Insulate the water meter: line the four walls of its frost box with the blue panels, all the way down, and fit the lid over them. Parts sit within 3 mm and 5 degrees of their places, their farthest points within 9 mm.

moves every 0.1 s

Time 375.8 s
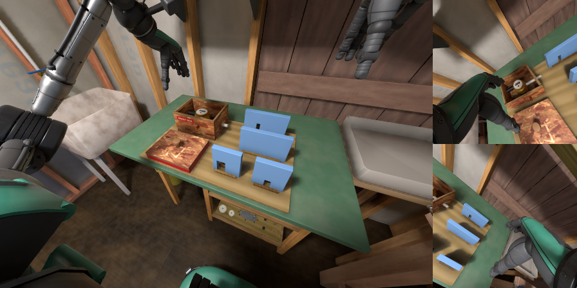C543 R560519323499600500537500593096t515488623i521606624m504606625r487607622l472604602e605506245 L466538369500600500464500407096t515512623i521394624m504394625r488393622l472396602e403542306

hold
hold
Re501498499 L500501500e499498498
R500501500 Le497495496
Re501494496 Le496492495
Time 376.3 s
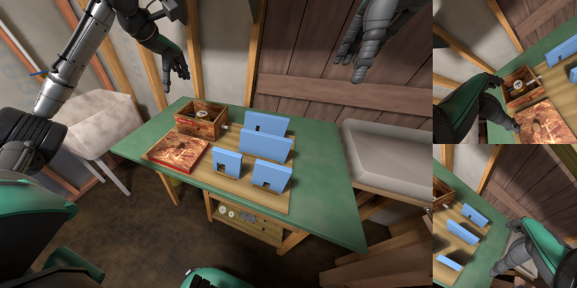C543 R560521324499600500537500593096t515488623i521606624m504606625r487607622l472604602e606507245 L466540370500600500464501407096t515512623i521394624m504394625r488393622l472396602e403543306

Re502493496 Le495491494
Re502490495 Le495489492
Re502488495 L500500500e494486491
Re502488495 Le494485491
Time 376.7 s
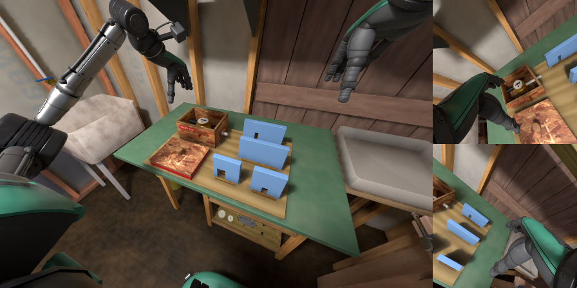C541 R561528326499600500537500593096t515488623i521606624m504606625r487607622l472604602e607510245 L467547372500600500463500407096t515512623i521394624m504394625r488393622l472396602e402545306

Re502488495 Le494485491
Re502487495 Le494484491
Re502487495 L500501500e494484491
Re502487495 Le495483492
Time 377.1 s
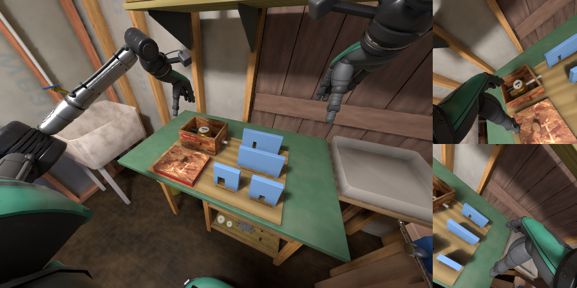C540 R563539329499600500537500593096t515488623i521606624m504606625r487607622l472604602e609515246 L468558376500600500463500407096t515512623i521394624m504394625r488393622l472396602e401549305

Re502487496 Le495483492
R500500500e502486496 L500500499e495483492
R500499500e502487496 Le496484493
Re501490497 Le497487495
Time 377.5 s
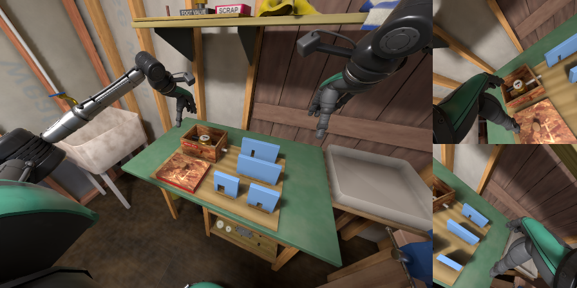C538 R564548331499600500537500593096t515488623i521606624m504606625r487607622l472604602e611519247 L469567378500600500463500407096t515512623i521394624m504394625r488393622l472396602e400551305

Re501492498 L500500500e498490496
R500500500 Le498492497
R500498500 L500498500
hold
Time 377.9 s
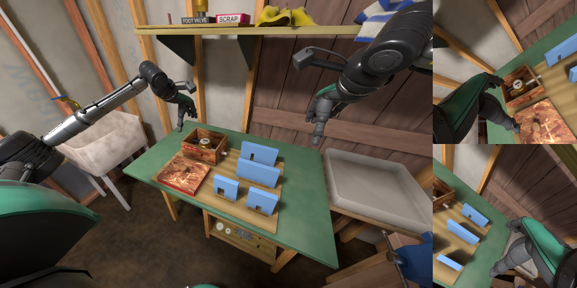C538 R564552332499600500537500593096t515488623i521606624m504606625r487607622l472604602e611520247 L470571378500600500463500407096t515512623i521394624m504394625r488393622l472396602e399551304

hold
hold
hold
hold
B499502497
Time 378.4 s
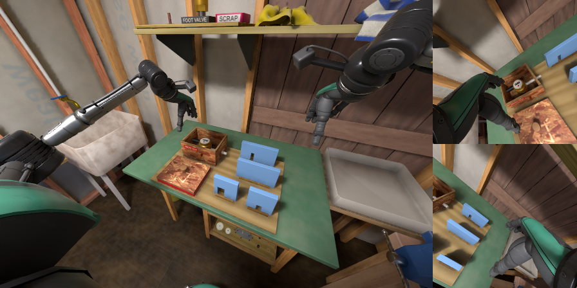C538 R564552332499600500537500593096t515488623i521606624m504606625r487607622l472604602e611520247 L470570378500600500463500407096t515512623i521394624m504394625r488393622l472396602e399551304

B498508490
B497515480
B496523471
B495529462
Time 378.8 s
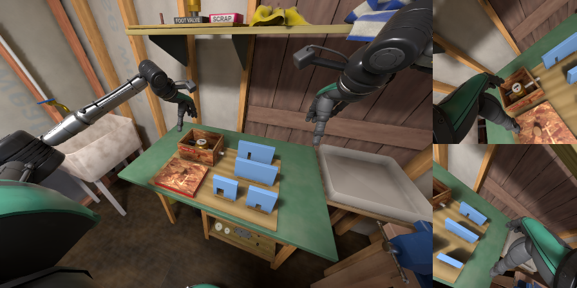C538 R564552332499600500537500593096t515488623i521606624m504606625r487607622l472604602e610520247 L469570378500600500463500407096t515512623i521394624m504394625r488393622l472396602e398551304

B494535455
B493540448
B492544443
B492547438
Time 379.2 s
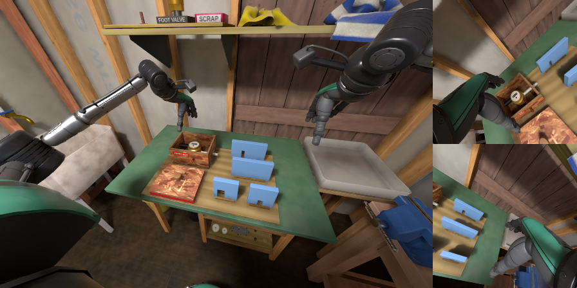C538 R564551332499600500537500593096t515488623i521606624m504606625r487607622l472604602e613520250 L470570378500600500463500407096t515512623i521394624m504394625r488393622l472396602e400551302

B492549436
B492551434
B492550435
B493549437
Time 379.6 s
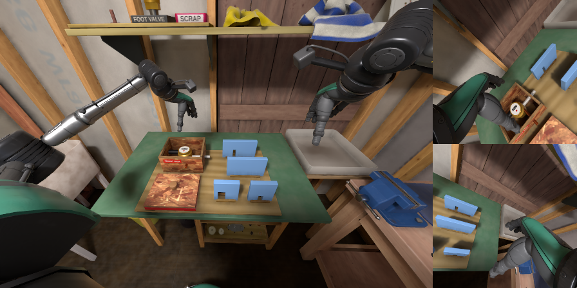C538 R564551332500600500537500593096t515488623i521606624m504606625r487607622l472604602e614520249 L470570378500600500463500407096t515512623i521394624m504394625r488393622l472396602e400551301

B493546440
B493543444
B493538450
B494533457
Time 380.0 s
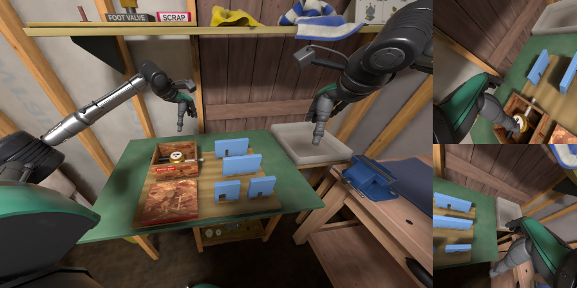C538 R564551332500600500537500593096t515488623i521606624m504606625r487607622l472604602e613520249 L470570378500600500463500407096t515512623i521394624m504394625r488393622l472396602e400551302

B495526465
B496520474
B497513483
hold
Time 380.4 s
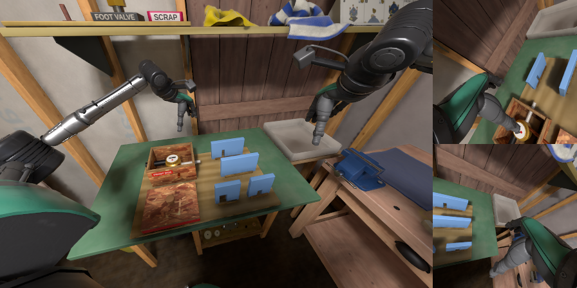C538 R564551332500600500537500593096t515488623i521606624m504606625r487607622l472604602e612520247 L470570378500600500463500407096t515512623i521394624m504394625r488393622l472396602e400551304

hold
hold
hold
hold
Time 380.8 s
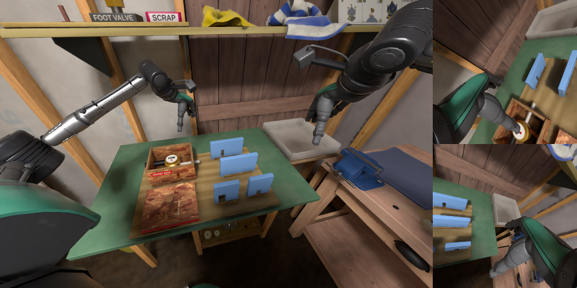C538 R564551332499600500537500593096t515488623i521606624m504606625r487607622l472604602e611520247 L470570378500600500463500407096t515512623i521394624m504394625r488393622l472396602e399551304

hold
hold
hold
hold
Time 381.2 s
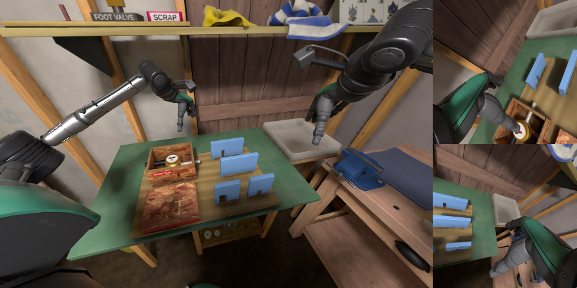C538 R564551332500600500537500593096t515488623i521606624m504606625r487607622l472604602e611520247 L470570378500600500463500407096t515512623i521394624m504394625r488393622l472396602e399551304

R507502495 L507504503500498500500t500498501i500502501m500502500r500502500l500501501
R514504489 L514510507500495500500t500493501i500507501m500508500r500508500l500505503
R524508482 L524517512500491500500t500489501i500511501m500512500r500512500l500508504
R531510477 L531521515500488500500t500488500i500513500m500512500r500512500l500508504
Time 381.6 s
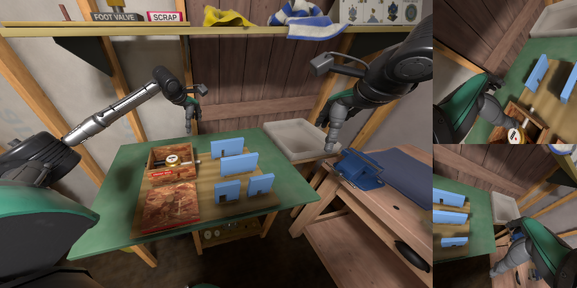C538 R571554326500600500537500593096t515488623i521606624m504606625r487607622l472604602e615522241 L477576382500600500472500404084t515503624i521404626m504404625r488403622l472402606e405554307

R536512474 L537525518500486501500t500488500i500511500m500512500r500512500l501508504
R538512472 L540528520501485501500t500488500i500511500m500512500r500512500l501508503
R539512471 L541529520501485500500t500486500i500512500m500512500r500512500l500509502
R538512471 L540529520501484500500t500498500i500501500m499500500r500505500l500508501
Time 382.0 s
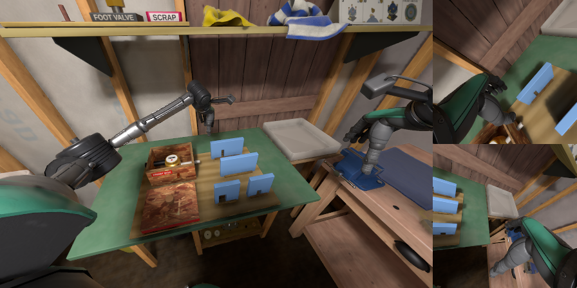C538 R585559316499600500537500593096t515488623i521606624m504606625r487607622l472604602e622527223 L491586390500600500491500400057t515489624i521418626m504417625r488417622l473412609e422560315

R537511471 L539529521501484500500t500491500i500503500m500501500r500505500l500508500
R537512471 L539529520501485500500t499500500i500503500m500503500r500502500l500501500
R538512472 L536527518501486500500t500497500r500504500l500504500
R538512472 L530524515501488500500t500498500i500504500m500505500
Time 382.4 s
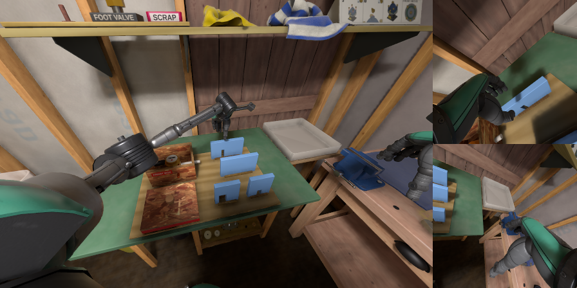C538 R603564302500600500537500593096t515488623i521606624m504606625r487607622l472604602e623533203 L509599399500600500515500401049t515485624i521422626m504420625r488422622l473419609e445562319

R537512471 L520520510501492500500t501492499i500504499m500502499
R537512471 L510515506501496500500t501481497i500509499m500504499
R537512471 L503508503t500499500i500501500m500501500
R536512472 Lt499506501i500498501m500501501
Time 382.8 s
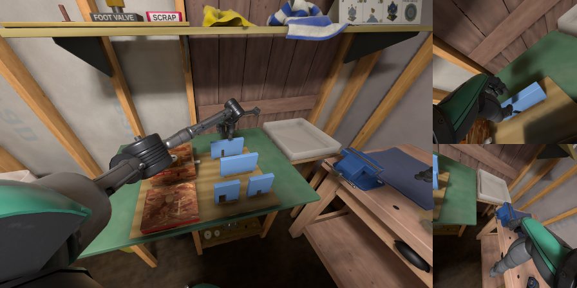C538 R619570289500600500537500593096t515488623i521606624m504606625r487607622l472604602e619535185 L513605401500600500521500402035t515475624i521427625m504423625r488423622l473421609e455563319

R534511474e489506471
R531510477e490507477 Li500498500e499497502
R524507483
R515504489
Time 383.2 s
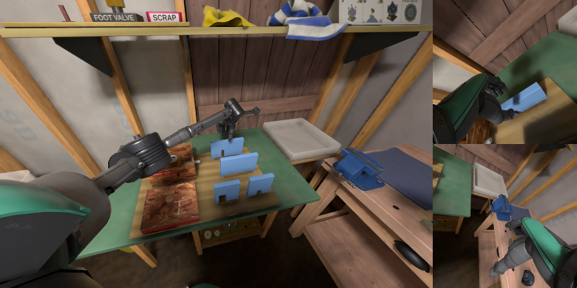C538 R630573281500600500537500593096t515488623i521606624m504606625r487607622l472604602e615538175 L513605401500600501521501402043t515482624i521424625m504424626r488423622l473421609e454562319

R507503494 L500501499
hold
hold
hold
hold
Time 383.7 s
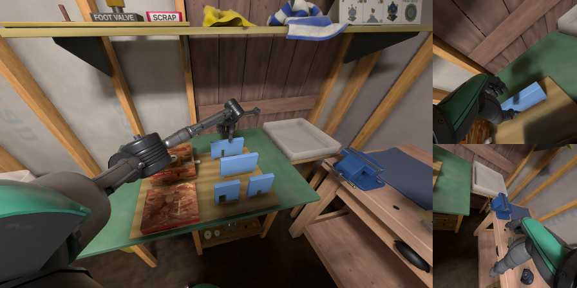C538 R632574279500600500538500593096t515488623i521606624m504606625r487607622l472604602e614538174 L513605401500600500521500402043t515482624i521424625m504424626r488423622l473421609e454562319

L500508500t500497500i500503500m500503500r500503500l500502500
L499516500500499500500t500491500i500508500m500509500r500508500l500508500
L499519500t500488500i500512500m500513500r500512500l500511500
L499516501t500489500i500512500m500513500r500512500l500511500
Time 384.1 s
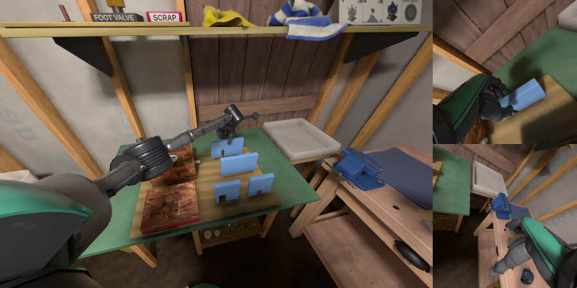C538 R631574280500600500538500593096t515488623i521606624m504606625r487607622l472604602e614538174 L513611401500600500522500402024t515473625i521433626m504434626r488433622l472430609e455564318

R500500500 L500509500t501497499i500502499m500502499r500507500l500507500
L500503500t501487496i500507498m500503498r500505500l500506500
Lt502477492i500511496m500506497r500505500l500506500
Lt503472489i499515495m500509497r500505498
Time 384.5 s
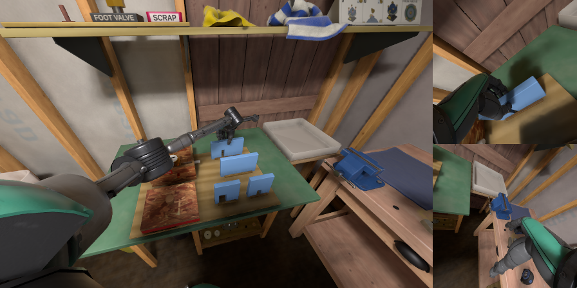C538 R632574280500600500538500593096t515488623i521606624m504606625r487607622l472604602e614538174 L513613401500600500521500402014t515467623i521438624m504438625r487438622l472439609e455565318

Lr500506498
Li499514495r501506498
Ll500502499
Lt503476490i500513496
Lt503477491i500512496m501507498
Lt502479492i500511497m501506498r500505498l501500500
Lt502480493i499510497
Lt502481493m500505498
L500499500t501483494i499508497r500504499
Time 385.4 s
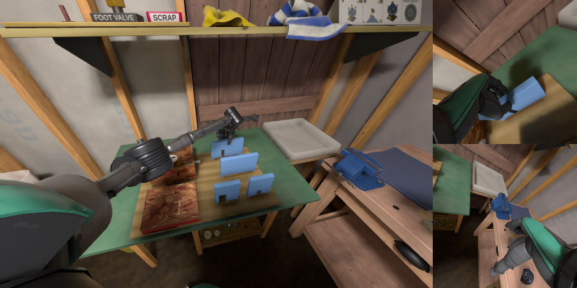C538 R632574280500600500538500593096t515488623i521606624m504606625r487607622l472604602e614538174 L513613401500600500521500402014t515467624i521438625m504438625r487439622l473440609e455565318

L500491500t501484494m500504498
L500481500500500500500t501485495
L500473500500505500500t502484495
L500469500500510500500t501482494i500510497m501505498r501504499
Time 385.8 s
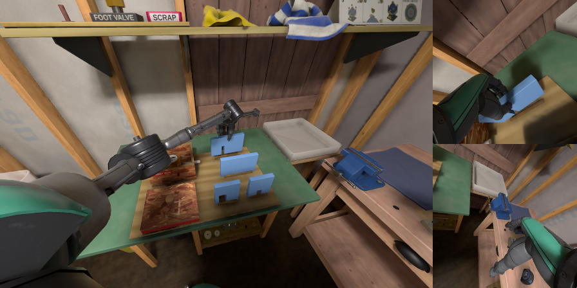C538 R632574280500600500538500593096t515488623i521606624m504606625r487607622l472604602e614538174 L513606401500600500519500402014t516467624i520438625m504438625r487440622l473440609e454563319

L500471500500514500500t501481493
L499476500500517500500t500480493i500512497m500506499
L500478500500519500500m500506498
L500478500500519499500
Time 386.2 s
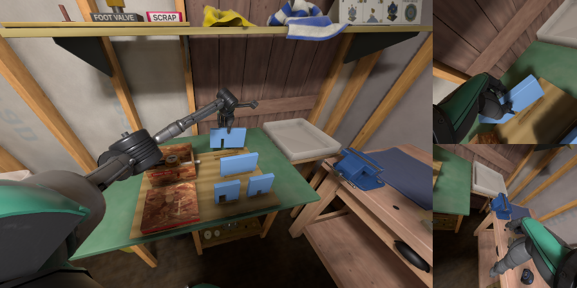C538 R632574280500600500538500593096t515488623i521606624m504606625r487607622l472604602e614538174 L513595401500600501495501400014t516467624i521437625m504439625r488440622l473440609e448560320

L500477500500519499500t499482494i500511496m500505498
L500478500500519500500t499484494i500510496
L499478500500519500500t499485495i500509497m500504499e491489503
L499479499500519500500t499486495
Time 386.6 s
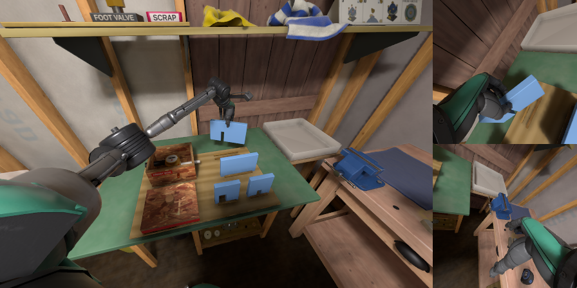C538 R632574280500600500538500593096t515488623i521606624m504606625r487607622l472604602e614538174 L513586401500600501467501406014t516467624i521438625m504439625r488440622l473440609e444557321

L497481499500519499500t499485495
L495484497500519499500
L492487496500519500500t498486495
L490489494500519500500
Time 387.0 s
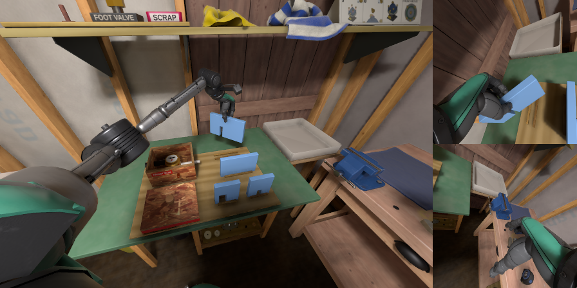C538 R632574280500600500538500593096t515488623i521606624m504606625r487607622l472604602e614538174 L511578400500600501439501421014t516467624i521438625m504439625r488440622l473440609e440554322

L488493493500518500500
L486496491500518500500
L484498490499519499500
L481500489499519500500
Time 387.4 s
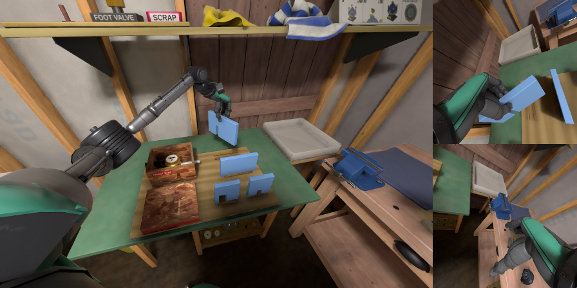C538 R632574280500600500538500593096t515488623i521606624m504606625r487607622l472604602e614538174 L505577396501600501422501438014t516468624i521438625m504439625r488440622l473440609e435555321

L481501489500519500500
L482501488500519500500
L481501488500519500500
L482501488499519500500
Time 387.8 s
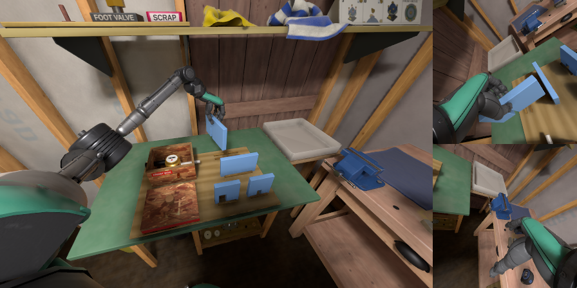C538 R632574280500600500538500593096t515488623i521606624m504606625r487607622l472604602e614538174 L496577391501600501406501465014t516468624i521438625m504439625r488440622l473440609e429556319

L481501489499519500500
L482501489500519500500
L481501489500519500500
L481501489499519500500
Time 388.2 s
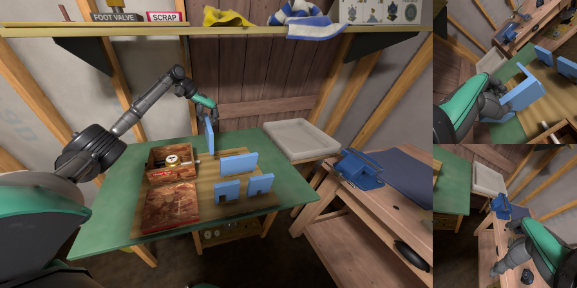C538 R632574280500600500538500593096t515488623i521606624m504606625r487607622l472604602e614538174 L488578386501600500400501493014t516468624i521438625m504439625r488440622l473440609e426556318

L481500489499519500500
L482500489500519500500
L482501488500519500500
L482501488499519500500
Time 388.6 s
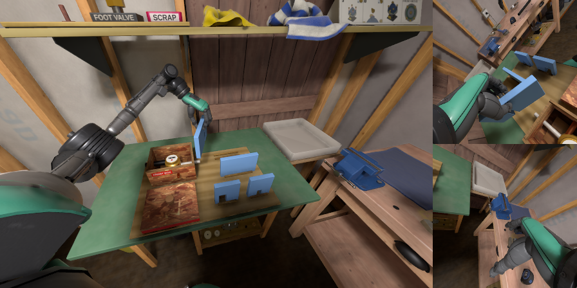C538 R632574280500600500538500593096t515488623i521606624m504606625r487607622l472604602e614538174 L481578381502600500402502521014t516468624i521438625m504439625r488440622l473440609e425555318

L481501488499518500500
L481501489500518500500e495494500
L482501489500519500500
L482500489499519500500
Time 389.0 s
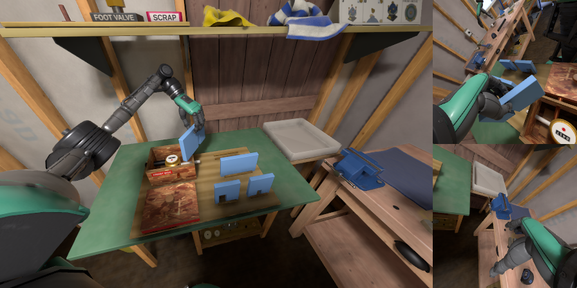C538 R632574280500600500538500593096t515488623i521606624m504606625r487607622l472604602e614538174 L473579376502600499412502547014t516468624i521438625m504439625r488440622l473440609e423553318

L482500488499519500500e497493501
L482501488500519500500e492489500
L481501489500519500500e491487499
L481500489500519500500e492488499
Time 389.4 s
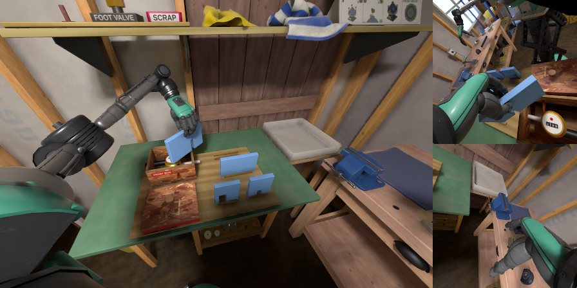C538 R632574280500600500538500593096t515488623i521606624m504606625r487607622l472604602e614538174 L465579372502600499429502570014t516468624i521438625m504439625r488440622l473440609e421550318

L482500489500519501500e491485498
L482500488500519501500e489479499
L482500488499518500500e488475497
L482501489499518500500e490475496
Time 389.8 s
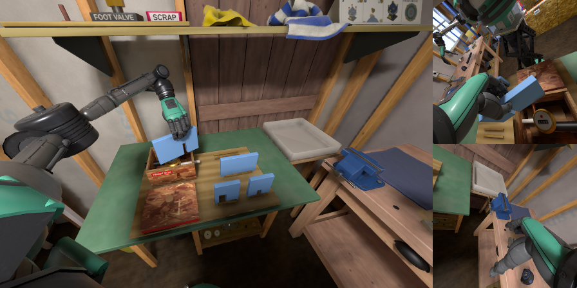C538 R632574280500600500538500593096t515488623i521606624m504606625r487607622l472604602e614538174 L457579367501600499451502587014t516468624i521438625m504439625r488440622l473440609e416541317

L481501489499519500500e492476496
L481502488499519500500e493477497
L483503489499517500500t497485495m501504498e493481496
L485504491500514500500e493487496
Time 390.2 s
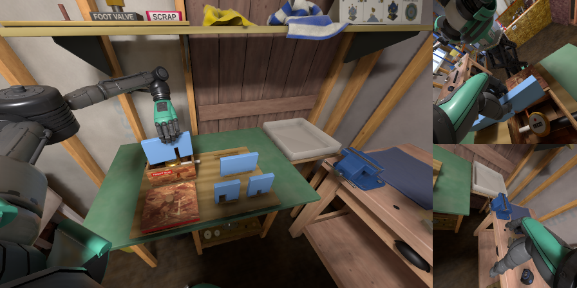C538 R632574279500600500538500593096t515488623i521606624m504606625r487607622l472604602e614538174 L450580363501600498473502596014t515468624i521438625m504439625r488440622l473440609e412531315

L490509494500510501500e496495498
L494511497500506501500e499499500
L497509498
hold
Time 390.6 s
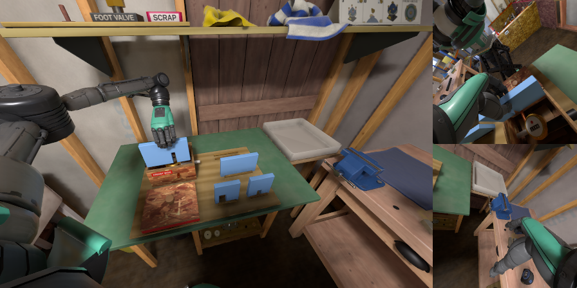C538 R632574280500600500538500593096t515488623i521606624m504606625r487607622l472604602e614538174 L447584361500600498483502598014t515468624i521438625m504439625r488440622l473440609e411531314

hold
Lt498484495i499509497
hold
hold
L502504501501501500500
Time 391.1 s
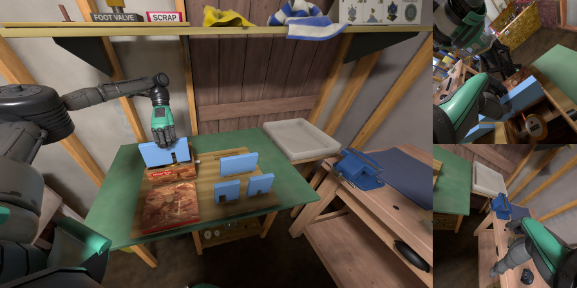C538 R632574280500600500538500593096t515488623i521606624m504606625r487607622l472604602e614538174 L447584361500600498483502598014t515468624i521438625m504439625r488440622l473440609e411531314

L503510501501502500500
L503514500
L501516500
L500521500499501500500
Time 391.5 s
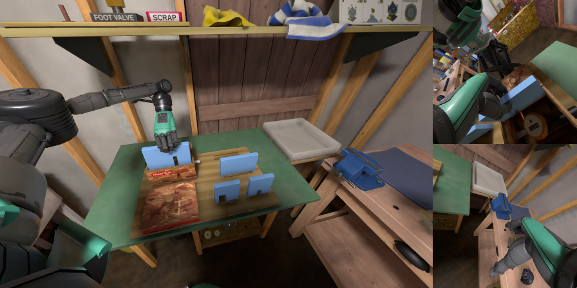C538 R632574280500600500538500593096t515488623i521606624m504606625r487607622l472604602e614538174 L448590361500600498484502599014t515468624i521438625m504439625r488440622l473440609e412533315

L500526500498500500500
L500531500498500500500
L499532500498500500500
L499530499
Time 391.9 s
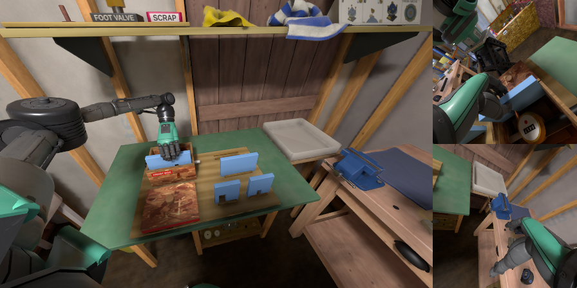C538 R632574280500600500538500593096t515488623i521606624m504606625r487607622l472604602e614538174 L448601361500600496485504599014t515468624i521438625m504439625r488440622l473440609e414537316

L500526498501500500500e502507502
L500520498502500500500e499502499
L500514498502500500500
L500508498
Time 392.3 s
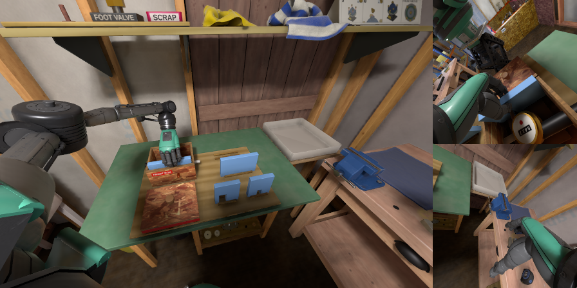C538 R632574280500600500538500593096t515488623i521606624m504606625r487607622l472604602e614538174 L448609360500600498485502599014t515468624i521438625m504439625r488440622l473440609e414539316

L501504499501500500500
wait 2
L500501500t499488496i500507498m500503499r500502499
L500500500t500496499i500502500m500501500r500501500
Lt500501500i500499500m500499500r500499500l500499500
L500498500t500501500i500499500m500499500r500499500l500498500
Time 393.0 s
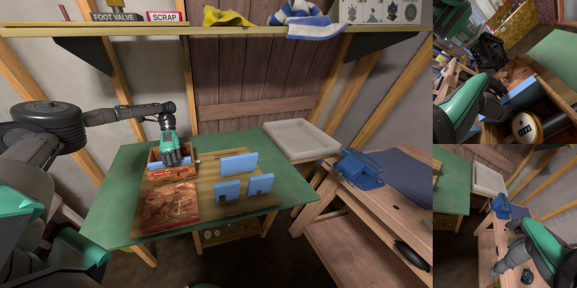C538 R632574280500600500538500593096t515488623i521606624m504606625r487607622l472604602e614538174 L448609360500600498485502599016t516469624i521438625m504438625r487439622l473440609e414539316

L500492500t499501500i500498500m500498500r500498500l500497500
L499485502t499502500i500498500m500497500r500497500l500497500
L498482506500499500500t500506500i500494500m500494500r500493500l500493500
L497483510500498500500t500507500i500493500m500493500r500491499l500490500
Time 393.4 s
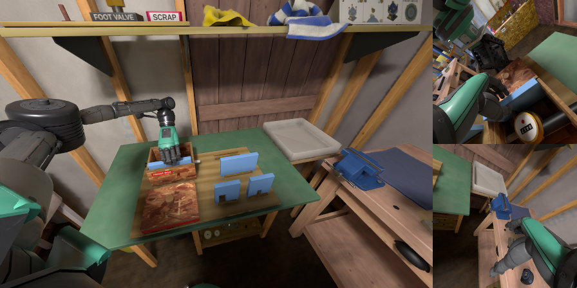C538 R632574279500600500538500593096t515488623i521606624m504606625r487607622l472604602e614538174 L448605361500600498485502599021t515471624i521435625m504436625r487437622l473437609e414538316

L497490515501497500500i500495500r500492499l500491500
L497499518502496499500m500497500r500496500
L498507511i500499500
L499510502501499500500
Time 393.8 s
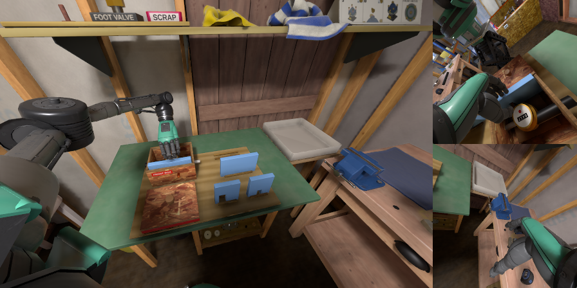C538 R632574279500600500538500593096t515488623i521606624m504606625r487607622l472604602e614538174 L447603367501600500480500598033t515477624i521429625m504429625r487428622l473427609e417538317

L500510496
L501509495
L500507496
Li500495501m500498501
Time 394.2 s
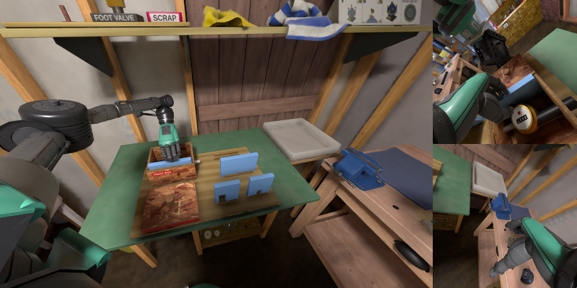C538 R632574280500600500538500593096t515488623i521606624m504606625r487607622l472604602e614538174 L447605366501600500479500598030t515477624i521434624m504431624r487428622l473427609e416539318

Li500493502m499497501
Li500492502m499496501
Li501491502m499496501
Li501490502m500496502
L500505500t500503500i501487502m500493502r500497500l500497500
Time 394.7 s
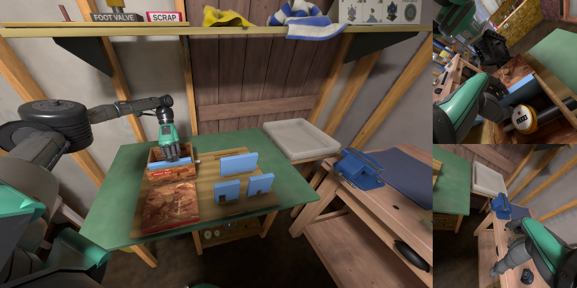C538 R631574280500600500538500593096t515488623i521606624m504606625r487607622l472604602e614538174 L447605366501600500479500598031t515477624i521433624m504430624r487428622l473427609e416539317

L499498501t500505500i501483502m500490502r500495500l500494500
L499490502501499501500t500505500i500483501m500489501
L504486502501494501500i500492500e497492498
L510486501500488500500i499504499m500502499e498493499
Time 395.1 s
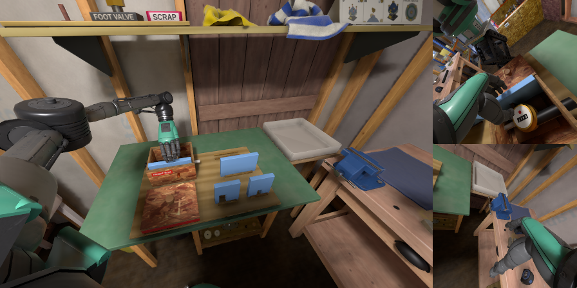C538 R632574279500600500538500593096t515488623i521606624m504606625r487607622l472604602e614538174 L447602366500600501478499597049t515482624i521416626m504420626r487423622l473421609e416537317

L513492500500484500500i500508499e497496499
L515497501500483500500i500507500m500504500
L516501501500482500500
L516501501500481500500
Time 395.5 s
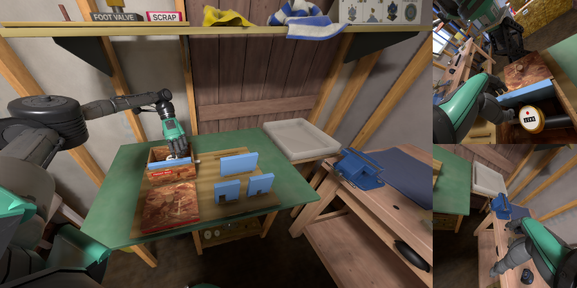C538 R632574280500600500538500593096t515488623i521606624m504606625r487607622l472604602e614538174 L454600367499600500453499588045t515483624i521423625m504423626r487423622l473421609e415537316

L516501501501481499500
L516500501501482499500
L515500501500482500500
L516500501500481500500
